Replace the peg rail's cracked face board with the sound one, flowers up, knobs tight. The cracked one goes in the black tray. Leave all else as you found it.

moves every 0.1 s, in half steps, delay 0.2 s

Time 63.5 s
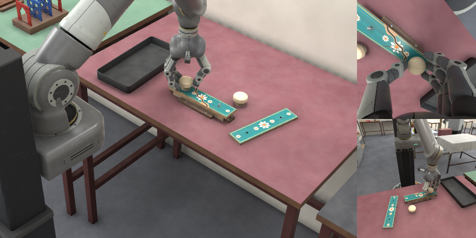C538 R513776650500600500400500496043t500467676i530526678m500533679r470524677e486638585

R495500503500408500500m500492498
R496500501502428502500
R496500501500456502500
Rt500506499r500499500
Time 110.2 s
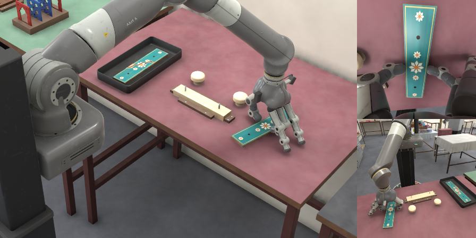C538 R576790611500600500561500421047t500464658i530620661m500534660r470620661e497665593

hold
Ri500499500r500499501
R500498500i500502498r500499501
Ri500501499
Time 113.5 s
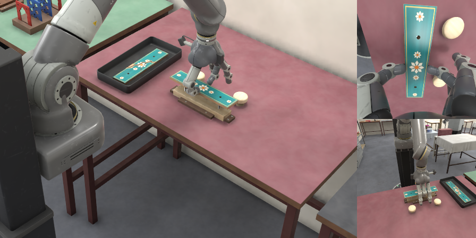C538 R527776639501600500565500576046t500464658i530596676m500534661r470596675e476636592

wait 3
R500500500
hold
hold
R498500498
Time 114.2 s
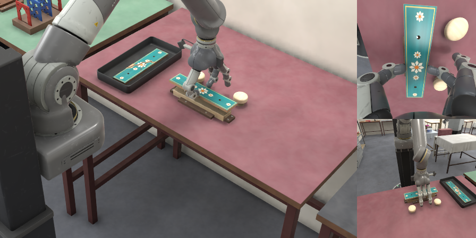C538 R526779639500600500565500576046t500464658i530596676m500534661r470596675e477638593

R499500496
R500502498
R500502500
R500504500
R500504500
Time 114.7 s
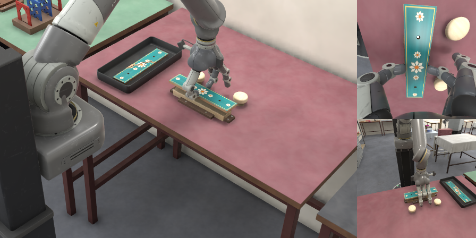C538 R526779639500600500565500576046t500464658i530596676m500534661r470596675e477638593

R500506500
R500506500
hold
hold
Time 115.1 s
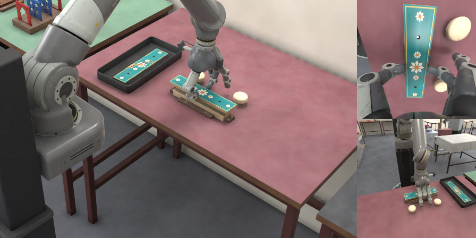C538 R526780639500600500565500576046t500464658i530596676m500534661r470596675e477638593

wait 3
R500504500
R500510500
R500512500
R500512500
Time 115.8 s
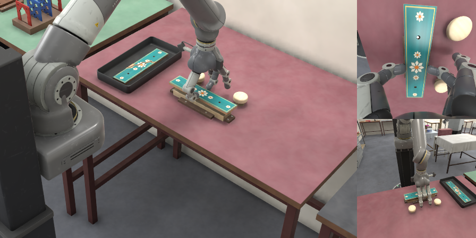C538 R526781639500600500565500576046t500464658i530596676m500534661r470596675e478639593

R500512500
R500510500
hold
hold
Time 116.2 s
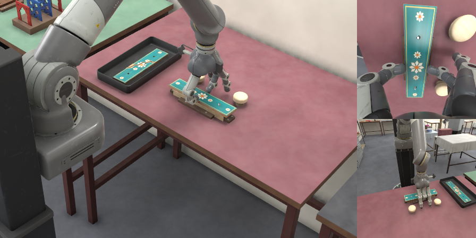C538 R526784639500600500565500576046t500464658i530596676m500534661r470596675e479641594

hold
Rt500507497m500489496
Rt500499500m500499500
Rt500499502m500501503
Rt500497505m500503505
Rt500496507m500505507
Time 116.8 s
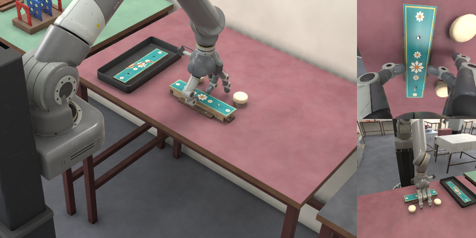C538 R526784639500600500565500576047t500464659i530596676m500534661r470596675e479641594

R498502498500498500500t500493511i500508496m500507511r500508496
Rt500494509i500517491m500507509r500516491
R500500500t500495506i500517490m500504505r500517490
Ri500516489r500516490
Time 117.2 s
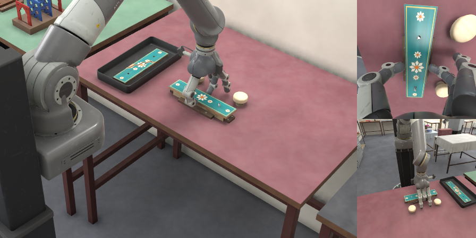C538 R526785639500600500564500577060t500458668i530600674m500541671r470599674e479641594

Rt500497501i500513490r500512491
Rt500500499i500510492r500510492
Ri500507495r500507494
hold
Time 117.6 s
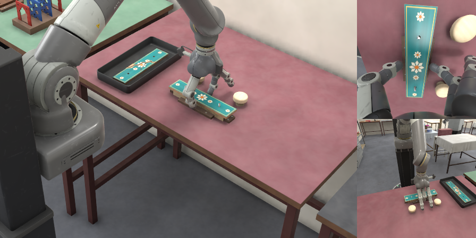C538 R526785639500600500564500577067t500453673i530620661m500543674r470618662e479641594

hold
R500498500r500501499
Ri500501499
R500496500
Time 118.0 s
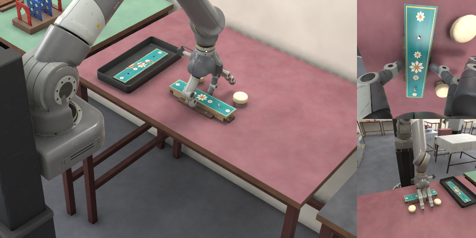C538 R526785639500600500564500577066t500454672i530624658m500543674r470624657e479641594

R500492500
R500484500i500502498
R500478500
R500468500
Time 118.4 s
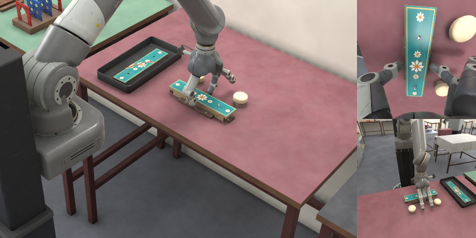C538 R526783639500600500564500577066t500454672i530623659m500543674r470624657e479641594

R500460498
R500462500
R500472500
R500486500
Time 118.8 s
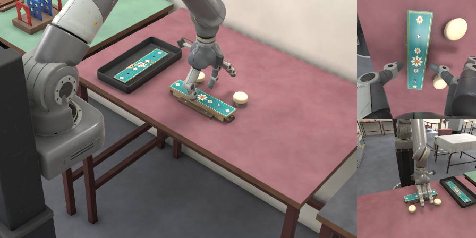C538 R526776639500600500564500577066t500454672i530623659m500543674r470624657e477636592

hold
hold
R500500500
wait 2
Rt500497501i500501499m500502501r500499501
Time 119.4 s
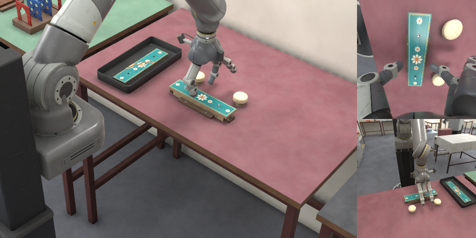C538 R526773639500600500564500577066t500454672i530623659m500543674r470624657e475634591

Rt500486506i500494505m500513505r500491508
Rt500469507i500481513m500529506r500479515
Rt500463505i500479514m500540503r500472518
Rt500468500i500477512m500528500r500474514
Rt500481498
Rt500491498m500509498
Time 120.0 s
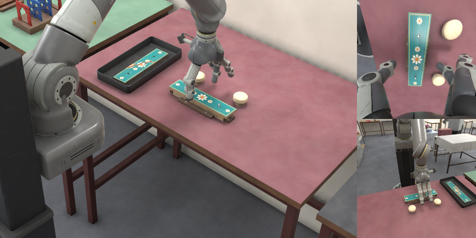C538 R526773639500600500564500577118t500429679i530604673m500571680r470606670e475634591

Rt500493498i500499500m500507499
Rt500496499
R501500504500494500500t500506499i500491500m500490500r500490500
R500500512500484500500t500511500i500487500m500488500r500487501
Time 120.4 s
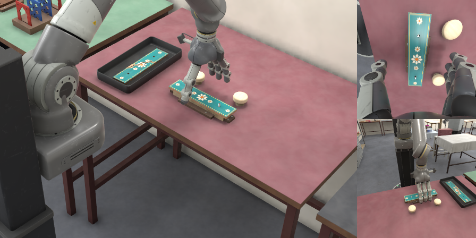C538 R526773639500600500564500577152t500410677i530591678m500589678r470591678e475634591

R497500524500466500500t500511499m500489499r500488500
R496500538500446500500t500509499i500490499m500490499r500489500
R498500547500434500500t500507500i500489500m500488500r500489500
R498502549500432500500t500507500i500489500m500487500r500489500
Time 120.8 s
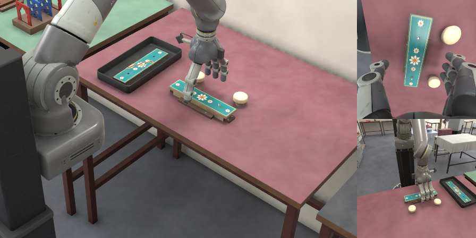C538 R526773642500600500553500585137t500418676i530579679m500578678r470578678e476635591

R496502548502430500500t500507500i500488500m500488500r500489500
R496500548502430500500t500507499i500490500m500495500r500496500
R498500549500430498500t500508500i500496500m500496501r500496500
R496502550500430500500t500509500i500497500m500498500r500496500
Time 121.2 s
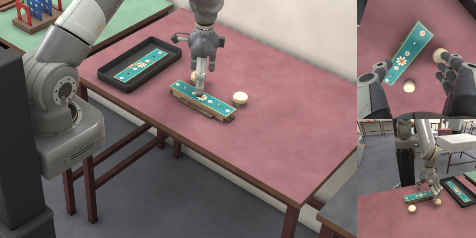C538 R525773652500600500502500600115t500426676i530566678m500564678r470565678e480640592

R496502550500432500500t500500501i500499500r500499500
R498502547500432500500t500506501i500494500m500494500r500495500
R498500540502442500500t500504500i500499500m500499500r500499500
R498500528502460500500t500505499
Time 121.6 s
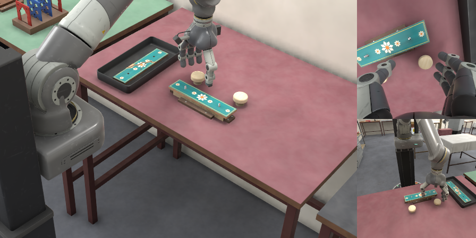C538 R525773663500600500450500587103t500434676i530561678m500560678r470561678e484647595

R499500516500476498500t500507499i500497500m500498500r500497500
Rt500501499i500501500m500501500r500501500
hold
Rm500502500r500501500
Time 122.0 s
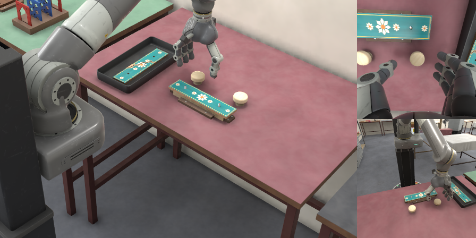C538 R524774670500600500424500565097t500438676i530559678m500558678r470559678e485651597

hold
R500500500
hold
hold
R500510500t500509500i500492500m500492500r500492500
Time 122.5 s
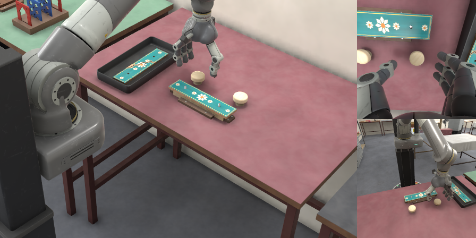C538 R524774670501600500424501565098t500438676i530559678m500559678r470559678e485651597

R498522502t500513500i500488500m500488500r500489500
R498534502500500502500i500488500m500488500r500488500
R500540502t500508500i500488500m500488500r500488500
R500536500t500510500i500495500m500495500r500489500
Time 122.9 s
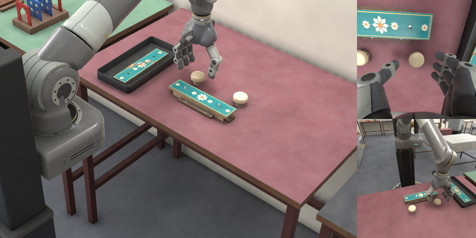C538 R524777670500600500424500565082t500446676i530551678m500551678r470552678e485652597

R498526498t500504500i500495500m500495500r500495500
R500512500t500505500i500495500m500496500r500496500
Rt500501500i500499500m500499500r500499500
Rt500507499i500497499m500497499r500496499
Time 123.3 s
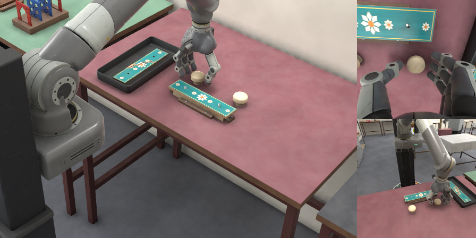C538 R524784671500600500424500565066t500454676i530543678m500543678r470541678e487657599

Rt500503500i500498500m500498500r500499500
Rt500506499i500496499m500496499r500497499
Rt500500501i500500501m500500501r500501500
Ri500500501m500500501
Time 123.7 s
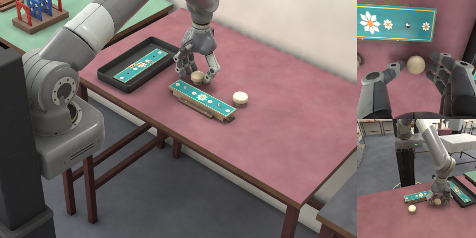C538 R524784671500600500424500565058t500459675i530539678m500540678r470539678e487658599

Ri500501500m500501500
Rt500504500i500495500m500495500r500496501
R500500498t500508500i500493500m500493500r500494501
Rt500507498i500496499m500496499r500497499
Rt500503500i500497500m500497500r500497500
Rt500505500i500495500m500495500r500494500
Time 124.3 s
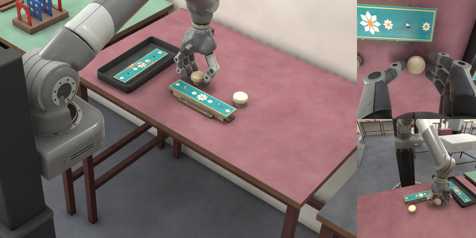C538 R524784670500600500424500565050t500462676i530535678m500535678r470536679e487658599

Rr500496500
Rt500500501i500495500m500499500r500495500
Rt500509498i500497499m500496499r500497499
Rt500517495i500494498m500491498r500493498
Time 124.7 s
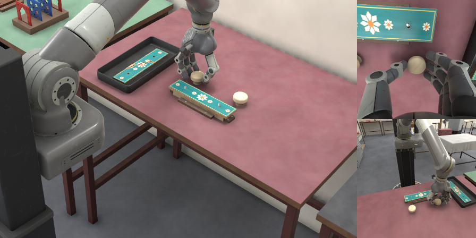C538 R524784670500600500424500565044t500466676i530530678m500533679r470531678e487658599

Rt500520493i500493497m500489497r500493497
Rt500515495i500495499r500495499
Rt500512497i500496500m500486497r500496500
Rt500508498i500499500r500499500
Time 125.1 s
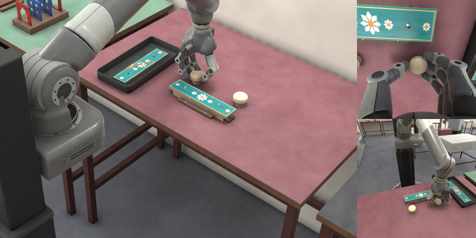C538 R524784670500600500424500565042t500472674i530524676m500537679r470524676e487658599

Rt500506499m500486498r500500501
R502500498t500504500i500502501m500487498r500502501
Rt500503500i500503501m500488498r500503501
R502498498t500502499i500504501m500490498r500503500
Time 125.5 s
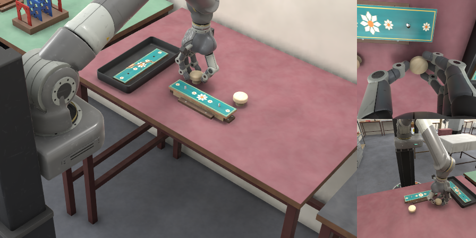C538 R524784670500600500424500565042t500472675i530522676m500537679r470523676e487658599

R500490500t500502499r500503500
R500478500t500501500i500503501m500492499r500503501
R500458500t500503499m500490498
R499440496500492500500t500506499i500499500m500489498r500499500
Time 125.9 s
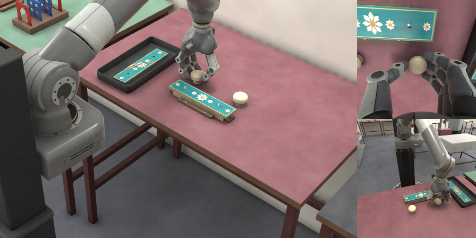C538 R524782670500600500424500565043t500469676i530526677m500535679r470526677e487657599

R491444484500460500500t500507498m500490498
R482460470500426500500
R479480461500408500500m500491498
R478492459500402500500t500506499m500492498e512468464
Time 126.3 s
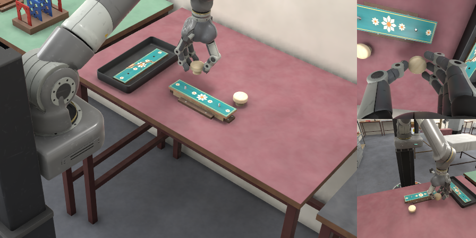C538 R523771668500600500412500547043t500468676i530526677m500534679r470526677e486649595

R478498459500402500500
R476500460500402502500t500505499
R479500463498408502500
R483502466498418500500i500501500r500501500
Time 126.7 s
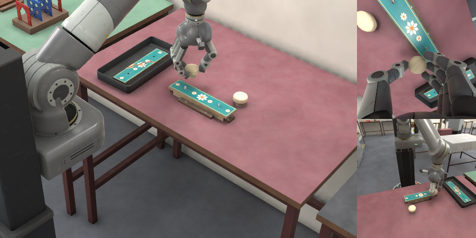C538 R518770659501600501403501474043t500468676i530526677m500534679r470526677e488641586

R485504472500434500500t500504499
R488506479500452502500
R492510488500472502500
R497512495500488500500t500505499m500490498
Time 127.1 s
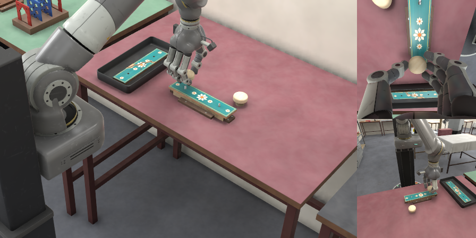C538 R514770652500600500433501425043t500468676i530526677m500534679r470526677e492638579

R498508498500496500500t500506499i500499500r500499500
hold
hold
Rm500492498
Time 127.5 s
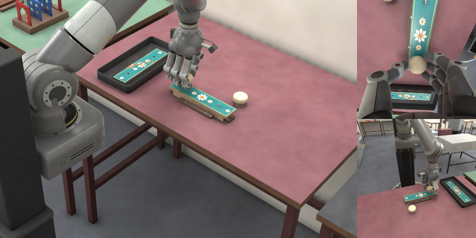C538 R513772651500600500441500419043t500468676i530526677m500534679r470526677e493639578

hold
Rt500505498i500501500r500501500
Rt500504499
R500500500
Rt500505499m500491498
R500502500t500506498i500499500m500490498r500499500
R500504500
R500504500
R500502500
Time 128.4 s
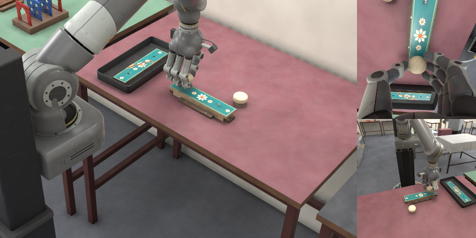C538 R513773651500600500441500419043t500468676i530526677m500534679r470526677e493639578

R500504500t500506499
R500504500
R500504500
R500506500
